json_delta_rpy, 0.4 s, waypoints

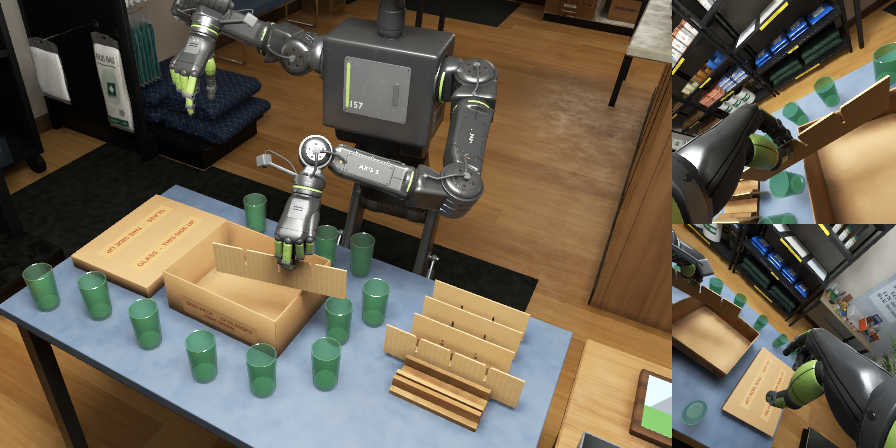R 371 -323 402, 0 -1 -100, 100 0 0, 43, tips 15 7 125, 16 86 126, 6 44 74, -10 40 66, -21 39 60. L 569 -12 204, 4 1 -100, -99 -10 -4, 0, tips 15 -40 124, 24 -53 125, 6 -53 125, -10 -42 56, -22 -42 51. Base. Camera 1390 402 981, -75 -29 -60, -38 92 3

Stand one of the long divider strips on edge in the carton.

{"right": {"position": {"x": -0.1, "y": -0.2, "z": 0.1}, "rotation": {"roll": 0.1, "pitch": 0.0, "yaw": 0.0}, "thumb": {"thumb_x": 0.0, "thumb_y": 0.1, "thumb_z": 0.0}, "index": {"index_x": 0.0, "index_y": 0.2, "index_z": 0.0}, "middle": {"middle_x": 0.0, "middle_y": 0.1, "middle_z": 0.0}, "ring": {"ring_x": 0.0, "ring_y": 0.0, "ring_z": 0.6}, "little": {"little_x": 0.2, "little_y": 0.0, "little_z": 0.5}}, "left": {"position": {"x": -14.8, "y": -106.9, "z": -11.4}, "rotation": {"roll": 0.4, "pitch": -0.9, "yaw": 3.4}, "thumb": {"thumb_x": 1.0, "thumb_y": -12.3, "thumb_z": -4.8}, "index": {"index_x": -1.6, "index_y": 6.4, "index_z": -2.5}, "middle": {"middle_x": -0.6, "middle_y": 6.8, "middle_z": -3.1}, "ring": {"ring_x": -0.2, "ring_y": -0.2, "ring_z": -0.1}, "little": {"little_x": 0.7, "little_y": 0.8, "little_z": 0.4}}, "base": {"forward": 0.1, "left": 0.0, "turn_left": 0.0}}
